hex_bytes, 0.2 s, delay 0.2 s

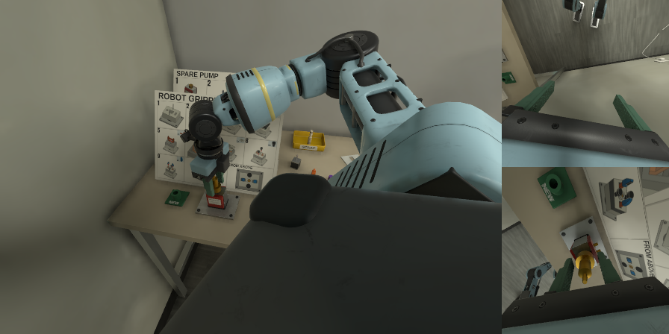R -102 437 402, -1 100 0, 39 1 92, 45. L -317 235 27, 0 100 0, -56 0 -83, 110. Base. Head -56 42. Camera 530, 0 67 74, 100 0 0

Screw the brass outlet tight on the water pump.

800800800801800833C40800800800800800800000800800800800800
